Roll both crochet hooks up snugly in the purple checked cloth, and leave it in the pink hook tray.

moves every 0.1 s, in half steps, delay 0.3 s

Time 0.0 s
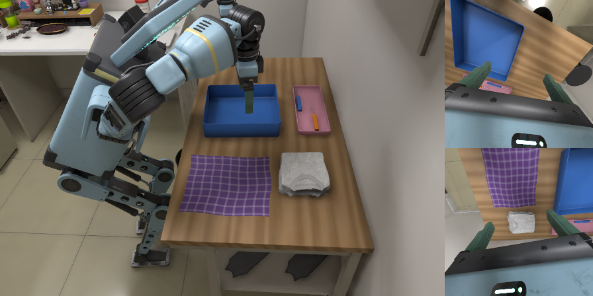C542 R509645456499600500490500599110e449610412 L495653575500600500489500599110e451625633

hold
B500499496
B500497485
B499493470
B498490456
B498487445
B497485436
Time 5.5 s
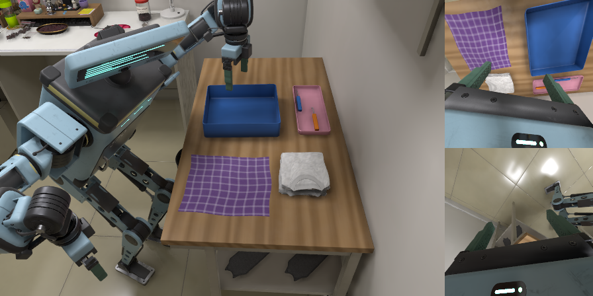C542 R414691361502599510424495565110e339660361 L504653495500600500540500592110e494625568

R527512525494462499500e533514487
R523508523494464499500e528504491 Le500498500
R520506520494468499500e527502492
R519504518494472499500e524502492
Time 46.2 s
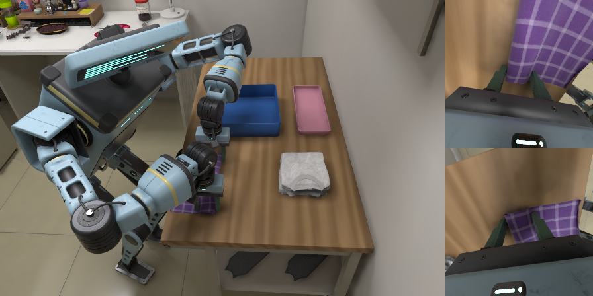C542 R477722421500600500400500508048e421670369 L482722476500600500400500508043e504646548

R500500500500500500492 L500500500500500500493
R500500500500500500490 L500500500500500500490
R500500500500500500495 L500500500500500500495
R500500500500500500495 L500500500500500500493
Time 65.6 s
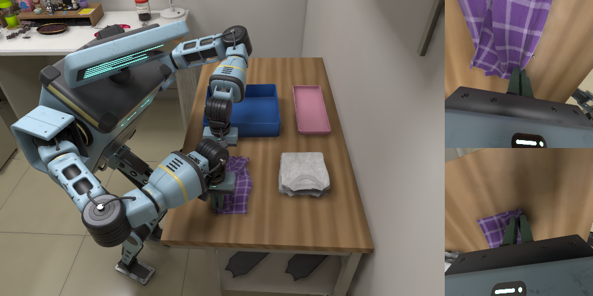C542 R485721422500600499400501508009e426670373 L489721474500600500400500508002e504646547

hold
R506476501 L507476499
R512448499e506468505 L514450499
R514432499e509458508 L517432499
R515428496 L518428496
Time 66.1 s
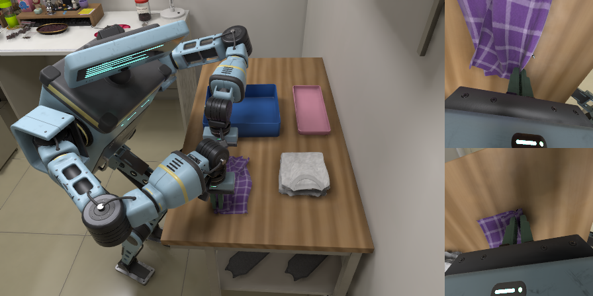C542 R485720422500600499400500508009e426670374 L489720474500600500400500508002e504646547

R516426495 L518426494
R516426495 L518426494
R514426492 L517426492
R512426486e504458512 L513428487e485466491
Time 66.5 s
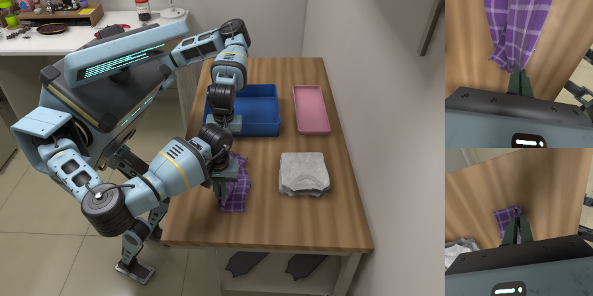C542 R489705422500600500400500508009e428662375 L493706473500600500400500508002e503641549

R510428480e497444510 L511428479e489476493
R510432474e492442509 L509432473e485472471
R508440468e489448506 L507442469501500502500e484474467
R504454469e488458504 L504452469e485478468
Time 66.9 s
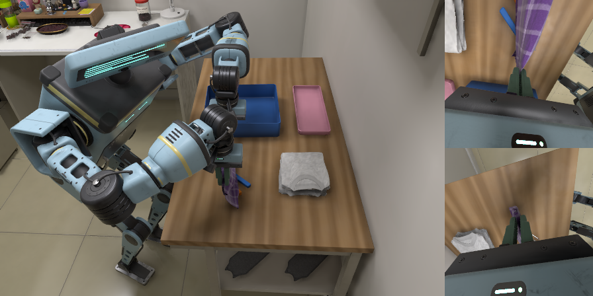C542 R492689419500600500400500507009e430654378 L496690471500600500400500508002e500634549

R502472480e491474502 L502474480
L501492494
hold
hold
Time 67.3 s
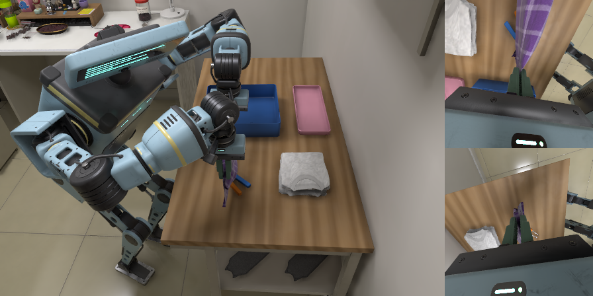C542 R493678413500600500400500508009e427643379 L497678465500600500400500508002e497629543

hold
hold
hold
hold
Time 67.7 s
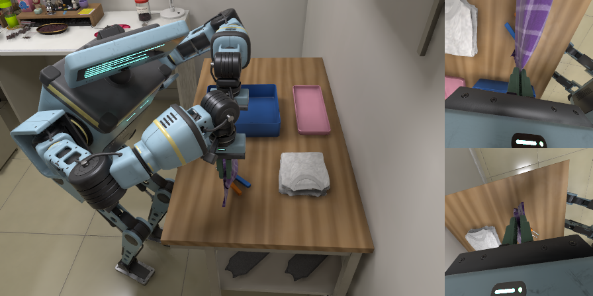C542 R493677413500600500400500507009e427642379 L497678465500600500400500508002e497629542

hold
hold
hold
hold
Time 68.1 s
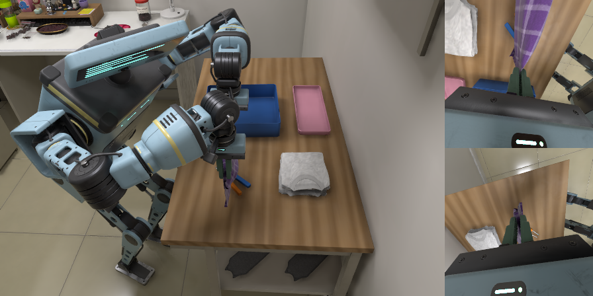C542 R493677413500600500400500508009e427642379 L497678465500600500400500508002e497629542

hold
hold
hold
hold
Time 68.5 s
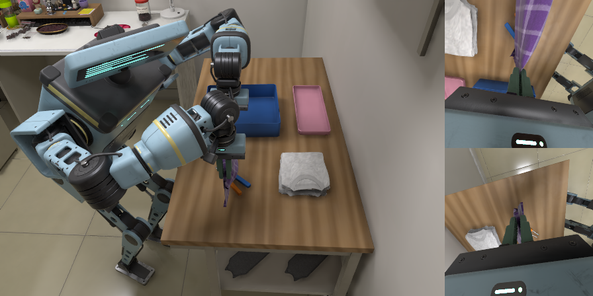C542 R493677413500600500400500508009e427642379 L497678465500600500400500508002e497629542

R478518497 L480518498
R455538494 L456538496
R442552494 L441552495
R440558498 L438558498
R440564501e459528464 L440564501
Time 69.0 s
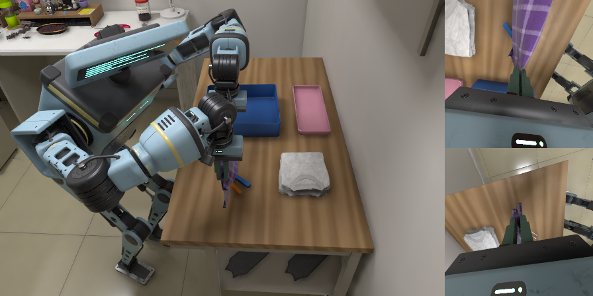C542 R489681413500600499400501508009e424644375 L493682464500600500400500508002e498629541

R440566504501500502500e459528466 L441566503
R440566504e461528470 L440566504e501510482
R442566504e462528471 L440566504
R440564504 L440564504
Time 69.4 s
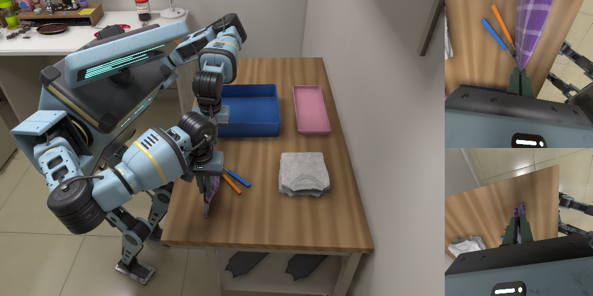C542 R477693412501600499400501508009e417649369 L481693464500600500400500508002e498632540

R438564505 L438564505
R437562504 L438560505
R437560504 L438558505
R442550504 L442550504
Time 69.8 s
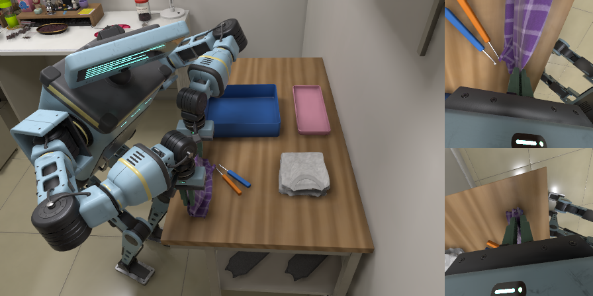C542 R464707413500600500400500508009e408656363 L468707465500600500400500508002e499635535

R452538504500500500515 L452540504500500500522
R471522502 L471522502
hold
L500500500
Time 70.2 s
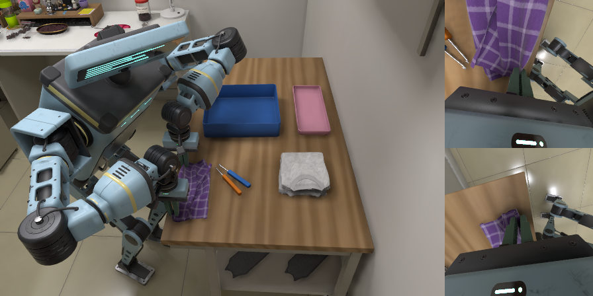C542 R450720414500600500400500508012e398663358 L454720466500600500400500508007e498639525

R503498500 L503496500
R500484500 L504474499
R502470499e502482503 L509450495500496500536
R510458497e505474504 L529444492500484500500e496468524
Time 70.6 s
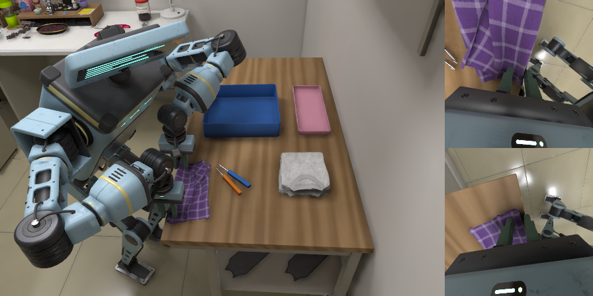C542 R449721415500600500400500508024e397664358 L453721466500600500400500508024e497640524

R522454496500500500508e513476507 L552454485500474500500
R541464491e523484510 L568474480500466500500
R556480487e534490514 L572490479500464500500
R565492485e537496515 L574496478500464500500
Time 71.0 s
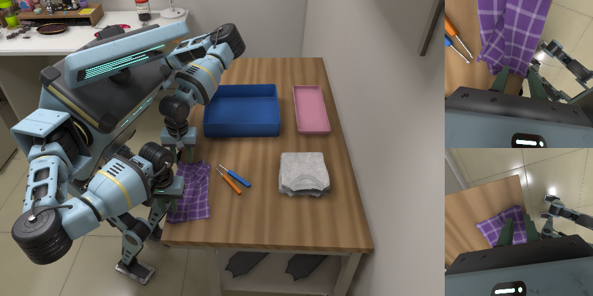C542 R450714414500600500400500508025e398661358 L457711465500600500400500500048e497635527

R567500486e542500518 L572498479500464500500
R567502486e539500518 L571498478502464499500
R567502486 L573496476502464499500
R565502485 L573496476499464498500
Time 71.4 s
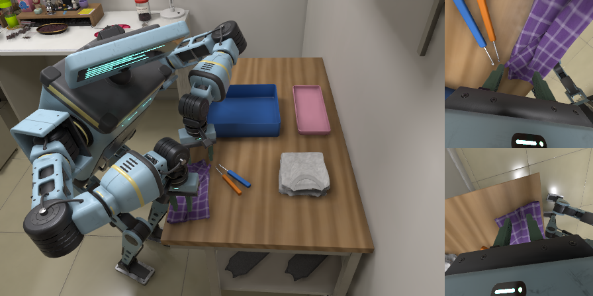C542 R462710412500600500400500508032e404658360 L473709460500600500403500474060e498635531

R559502487 L572498479499464498500
R548500490 L565498482500468500500
R535500493 L552498485500474500500
R518502496 L531498491500484500500
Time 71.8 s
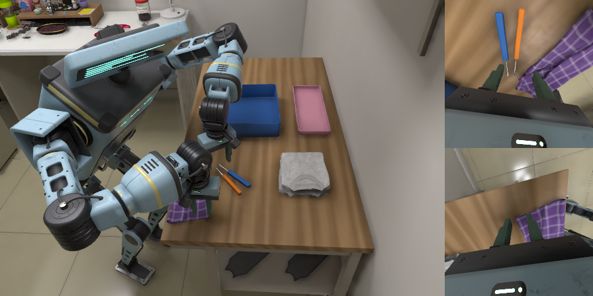C542 R477710408500600500400500508032e412658365 L489708455500600500414500449060e499637531

hold
R500500500
hold
L499504498499500498505
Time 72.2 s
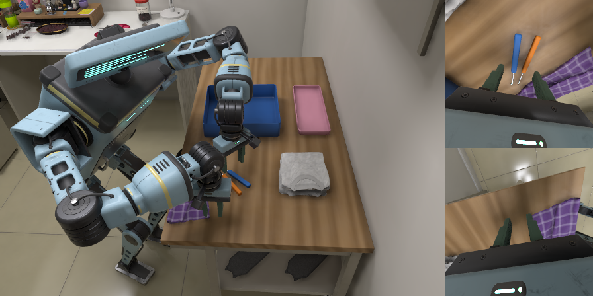C542 R483710407500600500400500508032e417659367 L498708453499600500424500435060e499639529

L496522498
L492542499
L490556500500498500500
L492556499
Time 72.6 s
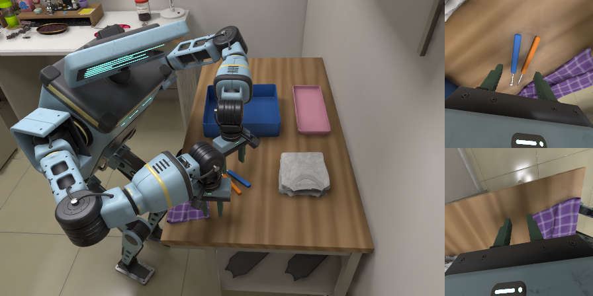C542 R483710407500600500400500508032e417659367 L498708453500600500424500435065e499639529

L494544499
L500530500e499506493
L500514500e499502496
Le500500500
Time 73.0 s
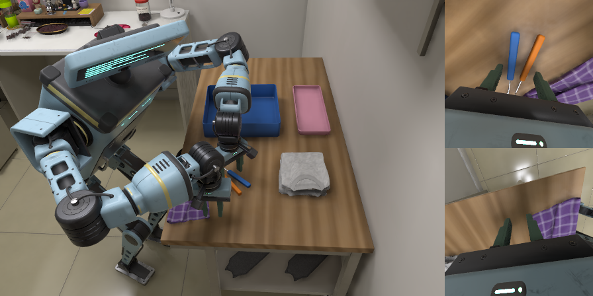C542 R483710407500600500400500508032e417659367 L496720453500600500424500435065e500644528

hold
L502500499500500500460
L500500500500500500460
L500500500500500500460
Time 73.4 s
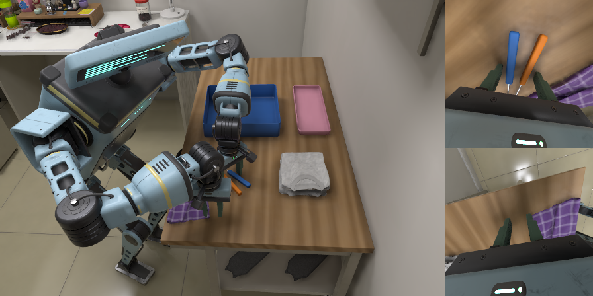C542 R483710407500600500400500508032e417659367 L496722453500600500424500435065e500645527

L500500500500500500460
L500500500500500500471
hold
hold
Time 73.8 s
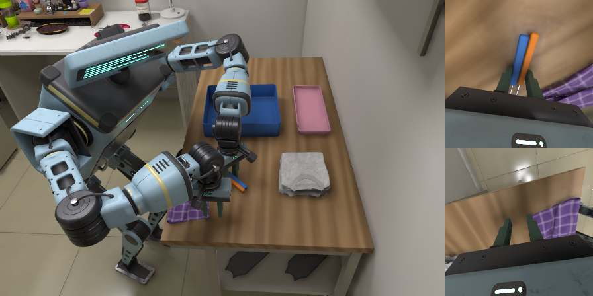C542 R483710407500600500400500508032e417659367 L496722453500600500424500435029e500645527

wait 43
L500498500
L500484500
L500470500
L500476500
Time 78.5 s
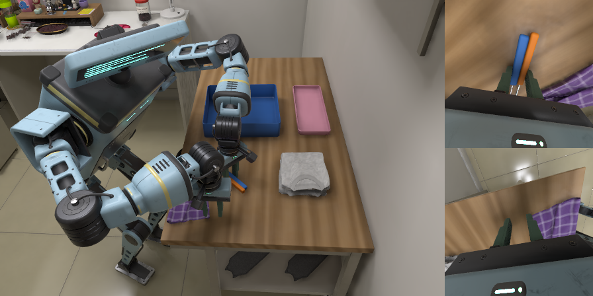C542 R483710407500600500400500508032e417659367 L496722453500600500424500435028e500645527

hold
hold
hold
L500500500
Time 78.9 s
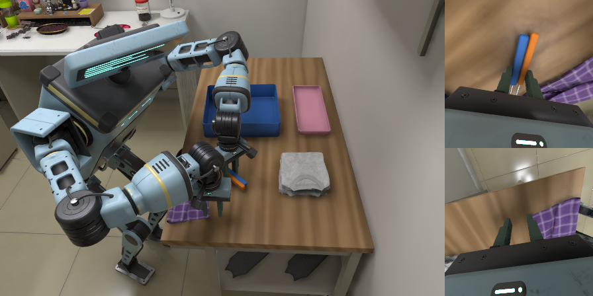C542 R483710407500600500400500508032e417659367 L496718453500600500424500435028e500643527

L500500503
R495500504 L490496520
R492502509 L479492542
R491502515 L468490563
R488504517 L459490578
R486504521e501494502 L457494584
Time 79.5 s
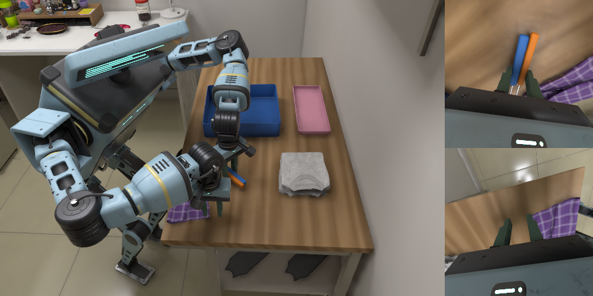C542 R482710408500600500400500508032e417659367 L494718455500600500424500435028e500642529

R483506524 L455498586
R483504524 L455500586e496478566
R483504524 L457502584e495484565
R486504521 L463512572e504514558
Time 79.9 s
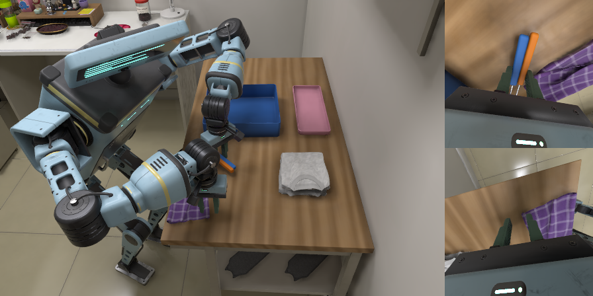C542 R480711412500600500400501508032e417659367 L486716472500600499424500435028e501638543

R488504517 L471524558e510532545
R490504513 L483528534e509532521
R493502511 L493526513502500499514e506518501
R496500505 L498516501
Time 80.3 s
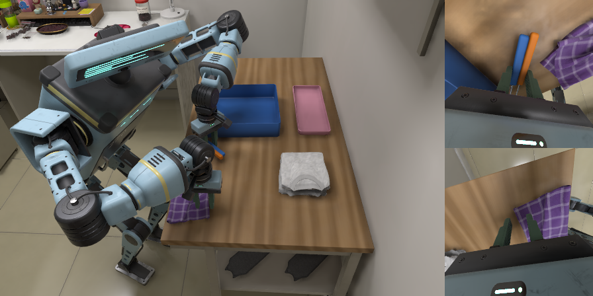C542 R476712417501600500400501508032e417659367 L477718489500600500424500435028e501636557

L500506500500500500500
hold
hold
hold
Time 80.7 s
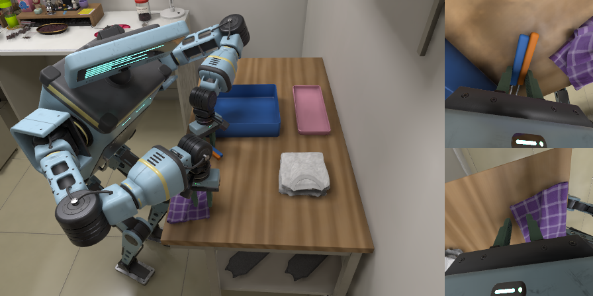C542 R475713418500600500400500508032e417659367 L476722492501600500424501435028e503641559

L502496499
L500476497
L497454492500502500490
L494456482500514500500
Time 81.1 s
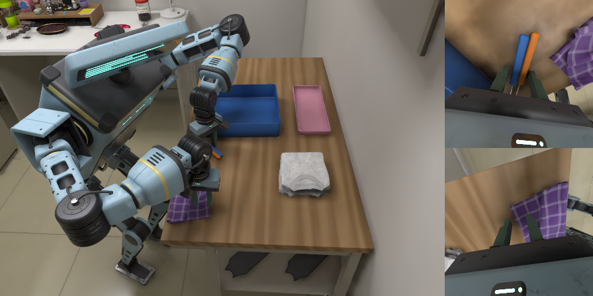C542 R475713418500600500400500508032e417659367 L476722492500600500424500435042e503641559

L489472470501528502500
L489486466501536502500
L489494466500538500500e499494463
L488500469500538500500
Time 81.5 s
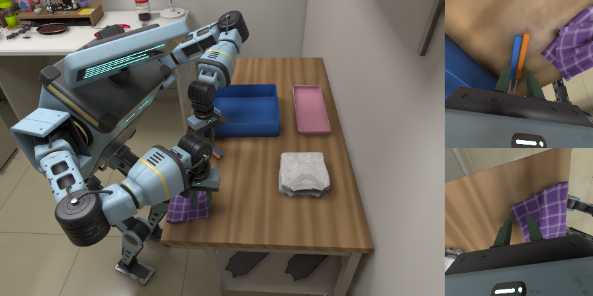C542 R475713418500600500400500508032e417659367 L474714488500600500418500443032e502637557

L490500467500538500500
L489500466500538500500
L489500466500538500500
L488498469500538500500
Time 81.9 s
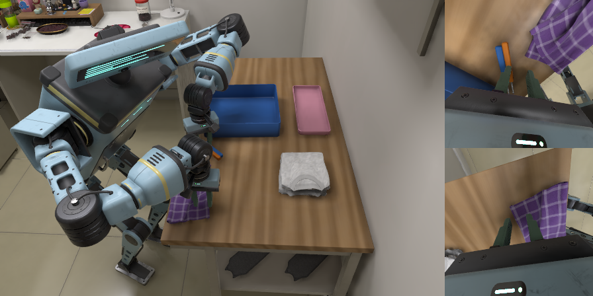C542 R475713418500600500400500508032e417659367 L472713481500600501405500469032e502637549

L489498470498536501500
L492500481498524501500
hold
hold
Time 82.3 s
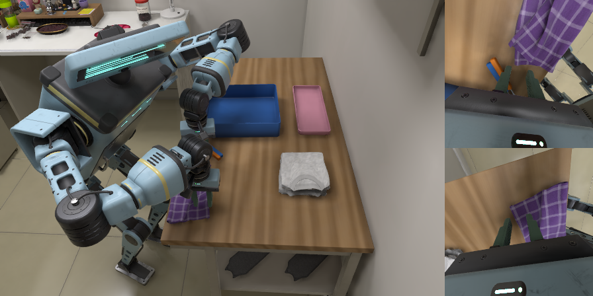C542 R475713418500600500400500508032e417659367 L470713475500600501400500493032e502639543

L500500500
R500502500500500500494 L500502500500498500494
R504518502500492500500 L503514500500486500500
R507536502500482500500 L505530504500474500500
R507542502500484500500 L505538504500474500500e501506494
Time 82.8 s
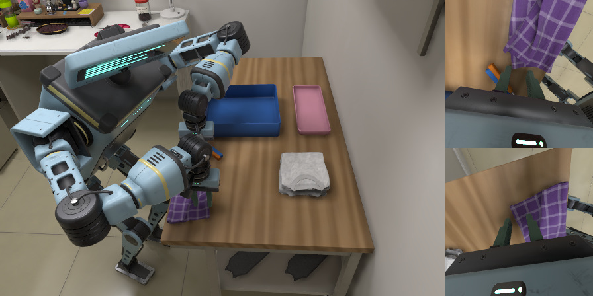C542 R475713418500600500400500508032e417659367 L469713473500600500400500500032e502640541

R503538500500490500500 L502538503500480500500e500508490
R500528500 L500530500500488500500e502510493
R500520500 L500524500e504514495
R500510500 L501514502
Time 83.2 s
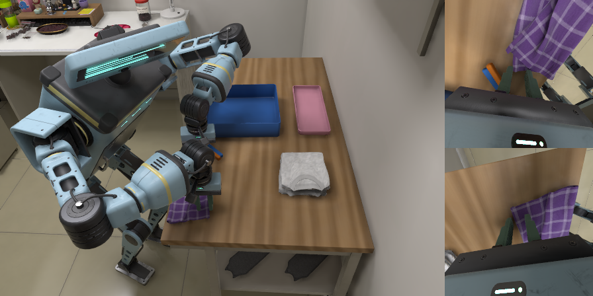C542 R476719419500600500400500499026e418662368 L470718473500600500401500486026e502641540

hold
hold
R500502500500500500494 L501504502502500499492
hold
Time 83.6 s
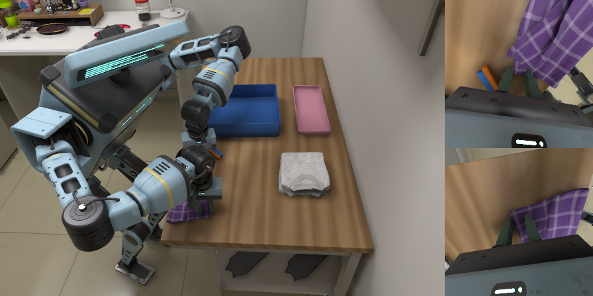C542 R476723419500600500400500497026e418664368 L470723473500600500402500481026e503643539

hold
hold
hold
hold
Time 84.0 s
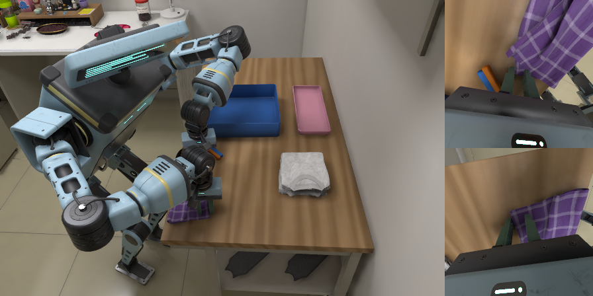C542 R476723419500600500400500497026e418664368 L470723473500600500402500481019e502643539

R502502499500500500492 L501504502500500500493
hold
hold
hold
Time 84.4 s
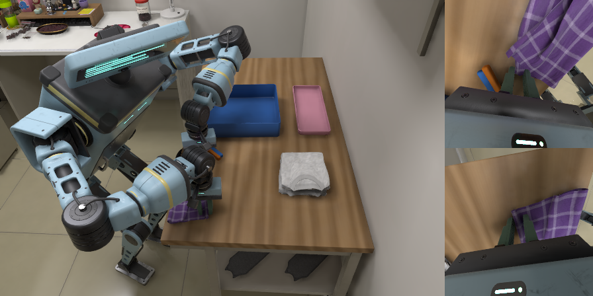C542 R476723419500600500400500497014e418664368 L470723473500600500402500481019e502643539

R500502500500500500496 L501504502500500500496
hold
R502502499
L500504503503500500495
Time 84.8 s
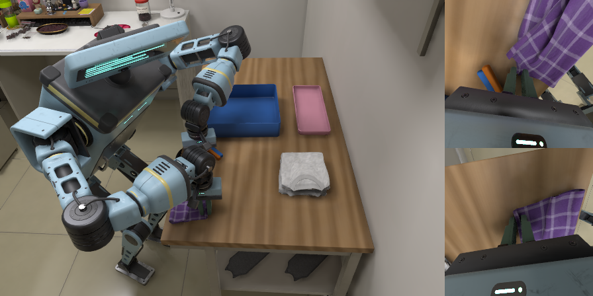C542 R476723419500600500400500497008e418664368 L470723473500600500402500481008e503643539

hold
hold
R499502498
hold
